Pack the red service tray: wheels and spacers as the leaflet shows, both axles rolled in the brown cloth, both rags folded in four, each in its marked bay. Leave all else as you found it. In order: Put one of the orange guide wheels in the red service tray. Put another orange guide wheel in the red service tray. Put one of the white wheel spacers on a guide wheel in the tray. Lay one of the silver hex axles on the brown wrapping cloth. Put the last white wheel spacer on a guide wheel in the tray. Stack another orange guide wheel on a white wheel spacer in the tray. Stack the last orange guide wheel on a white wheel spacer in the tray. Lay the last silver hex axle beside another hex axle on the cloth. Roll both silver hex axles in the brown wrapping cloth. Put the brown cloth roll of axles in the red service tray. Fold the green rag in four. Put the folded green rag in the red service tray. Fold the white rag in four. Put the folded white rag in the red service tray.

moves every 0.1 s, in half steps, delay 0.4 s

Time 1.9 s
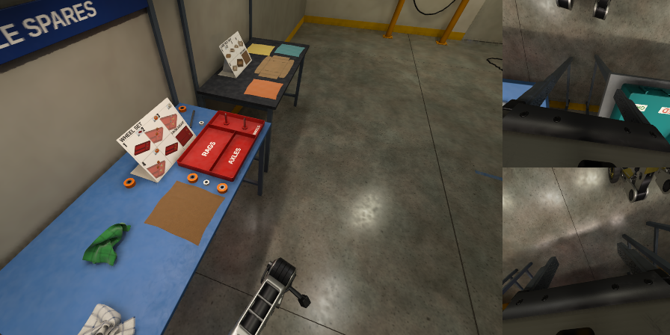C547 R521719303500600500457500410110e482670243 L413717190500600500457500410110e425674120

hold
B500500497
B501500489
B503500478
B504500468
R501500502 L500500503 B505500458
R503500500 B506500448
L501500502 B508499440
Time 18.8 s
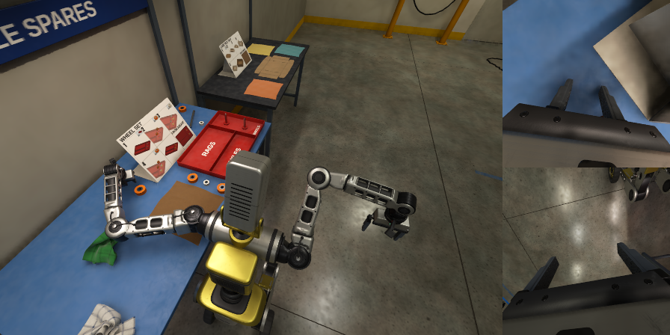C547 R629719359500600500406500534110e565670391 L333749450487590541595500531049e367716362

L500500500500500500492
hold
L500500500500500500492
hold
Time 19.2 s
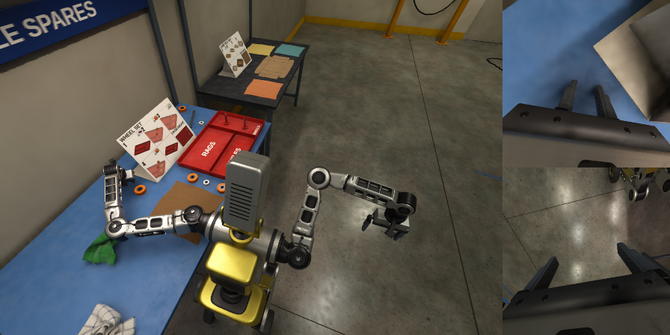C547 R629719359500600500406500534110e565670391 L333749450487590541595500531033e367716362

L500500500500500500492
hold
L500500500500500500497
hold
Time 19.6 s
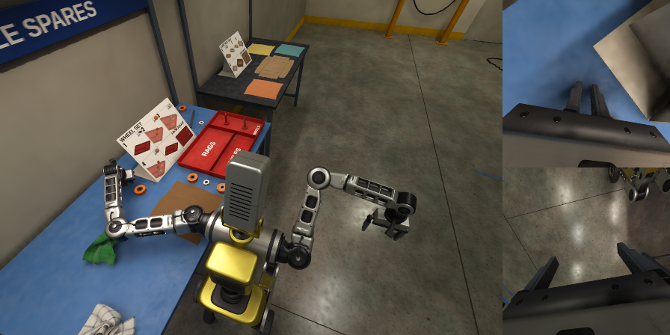C547 R629719359500600500406500534110e565670391 L333749450487590541595500531017e367716362

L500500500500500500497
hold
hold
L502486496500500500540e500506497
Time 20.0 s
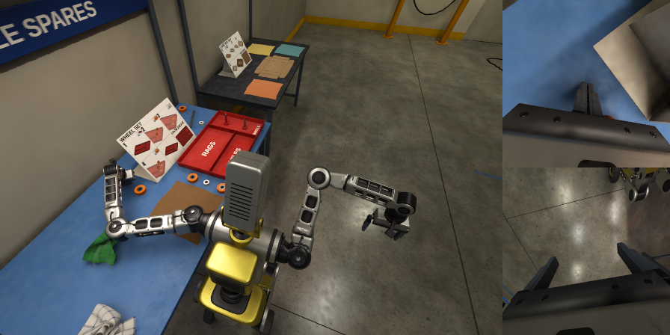C547 R629719359500600500406500534110e565670391 L333749450487590541595500531001e367716362

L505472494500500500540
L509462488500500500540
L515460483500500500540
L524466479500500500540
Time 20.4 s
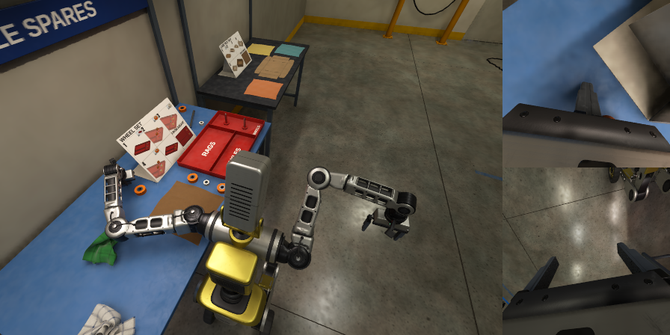C547 R629719359500600500406500534110e565670391 L333749449487590541595500531000e367716362

L533478477500500500513
L540492474
L547500469e509510465
L550504467
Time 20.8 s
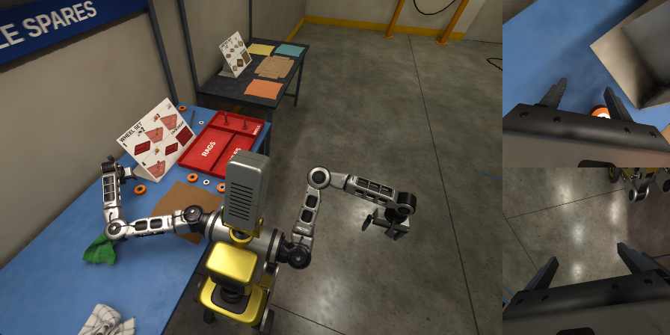C547 R629719359500600500406500534110e565670391 L336740447487590541595500531080e367715360

L548504471
L537504476
L526502485
L514502492
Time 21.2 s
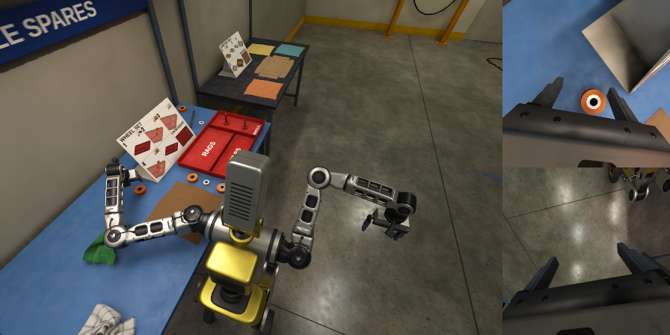C547 R629719359500600500406500534110e565670391 L345739440486590541595500531083e369715353

hold
hold
hold
L498516504
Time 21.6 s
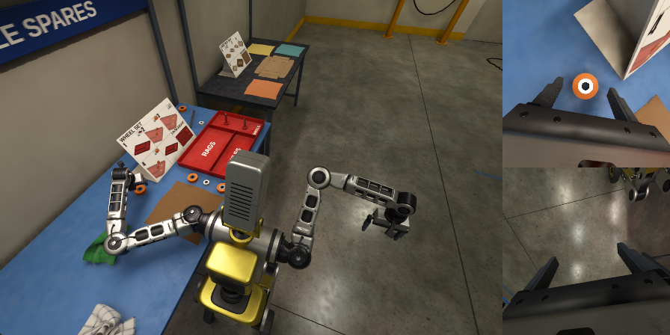C547 R629719359500600500406500534110e565670391 L352739436486590541595500531083e371716347

L496536508
L495544509
L496538508e500516503
L498524504
hold
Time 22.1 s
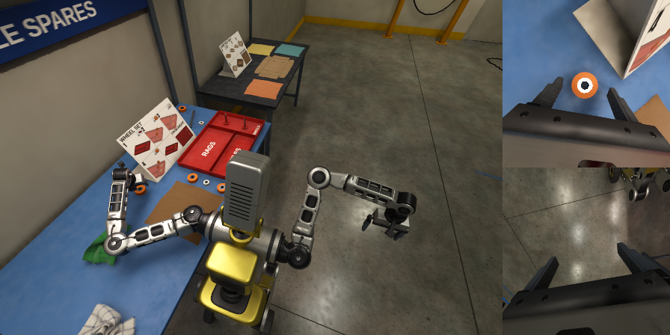C547 R629719359500600500406500534110e565670391 L352741436487590541595500531083e371717346

hold
hold
L500500500500500500492
hold
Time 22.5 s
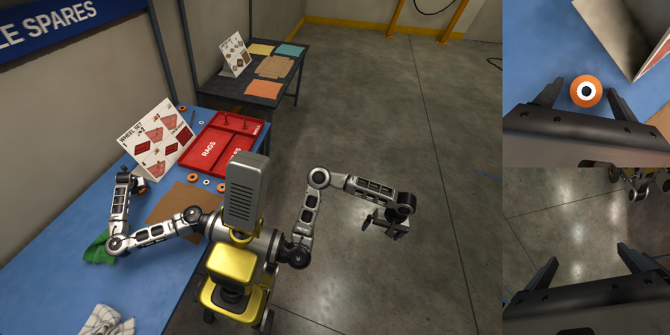C547 R629719359500600500406500534110e565670391 L351749438487590541595500531083e371719346

L500500500500500500492
hold
L500500500500500500492
hold
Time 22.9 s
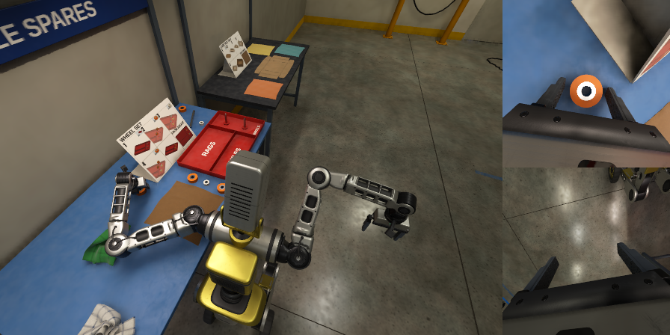C547 R629719359500600500406500534110e565670391 L351749437487590541595500531075e371719346

L500500500500500500492
hold
L500500500500500500492
hold
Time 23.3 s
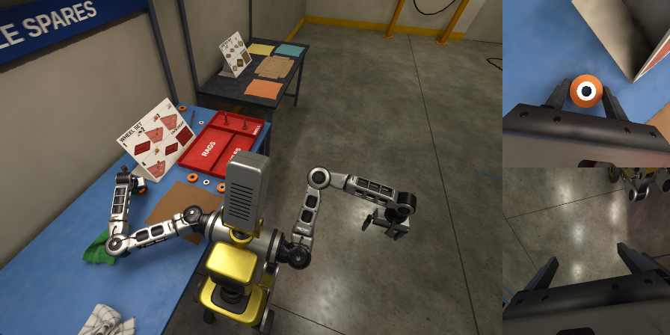C547 R629719359500600500406500534110e565670391 L351749437487590541595500531059e371719346

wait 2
L502476499
L505452496
L516436498
L527430502500502500500
L545436513500512500500e491484527
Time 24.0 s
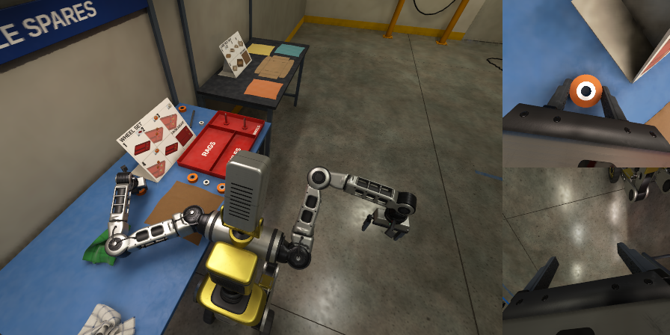C547 R629719359500600500406500534110e565670391 L351748437487590541595500531054e371719346

L563448522500522500500e488492534
L574460531500526500500e487492543
L582466535500524500500e488488550
L586470537500524500500e487492553
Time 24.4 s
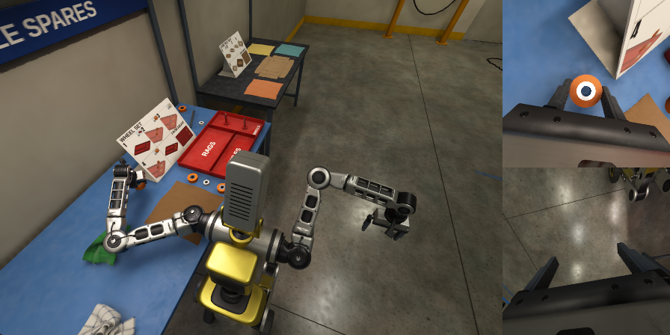C547 R629719359500600500406500534110e565670391 L356734438487590542595500530054e370715348

L588470536500526500500
L589474530500526500500
L591480523500524500500
L593486516500520500500
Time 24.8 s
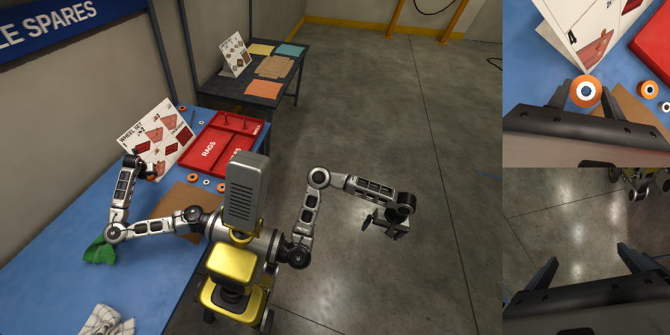C547 R629719359500600500406500534110e565670391 L373726444495590543599500512054e368713357

L596490510500518500500
L598494506502520499500e503506566
L598494506500520497500
L596494504499520498500
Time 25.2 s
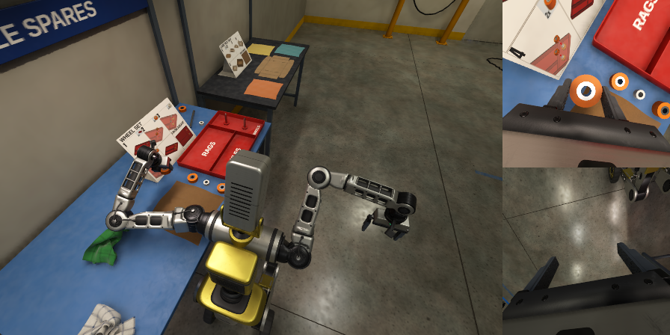C547 R629719359500600500406500534110e565670391 L392721450502590543600501493054e366711370

L598496503500520500500
L598496503500518500500
L594496504500518500500
L574496504500514500500
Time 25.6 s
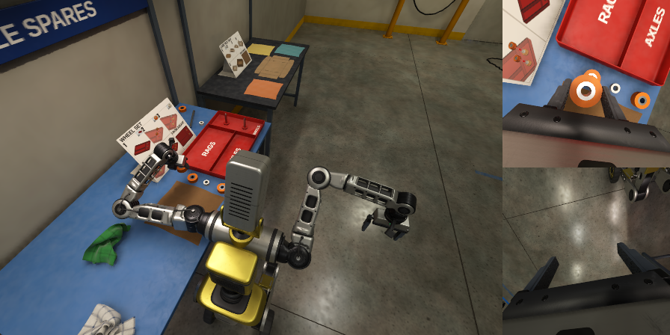C547 R629719359500600500406500534110e565670391 L414719452509590542598500479054e366711385

L551496504500510500500
L526496500
hold
L500500500
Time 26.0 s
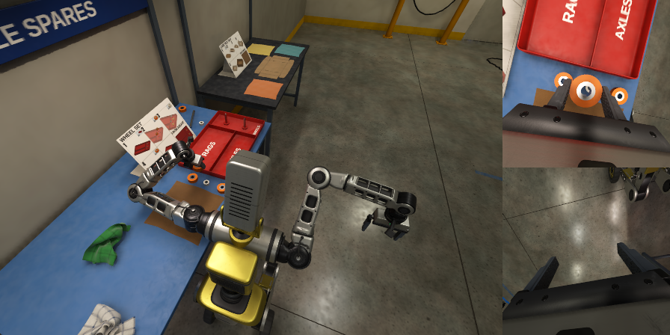C547 R629719359500600500406500534110e565670391 L435719453514590541594500466054e373714408

hold
hold
hold
B504500500
